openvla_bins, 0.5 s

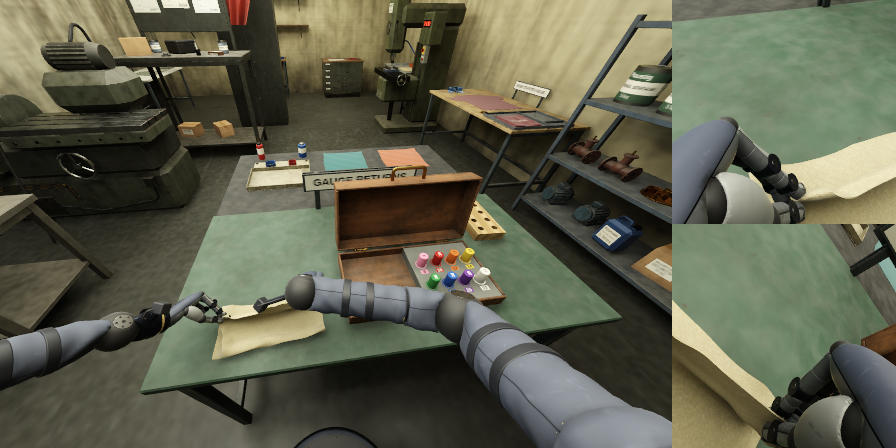R -72 227 675, 19 74 65, -22 -61 76, 0, tips 17 38 126, 22 51 126, 4 50 126, -13 47 122, -27 49 110. L -333 263 640, 59 60 54, 10 61 -78, 0, tips 15 -36 126, 24 -49 125, 7 -50 125, -10 -43 56, -22 -42 51. Base. Head 0 42. Camera 682, 0 -74 -67

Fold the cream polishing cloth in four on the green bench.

133 124 87 129 109 133 0 128 128 128 128 128 128 128 128 128 128 128 128 128 128 128 134 122 89 130 129 138 0 128 128 128 128 128 128 128 128 128 128 128 128 128 128 128 128 128 128 128 128
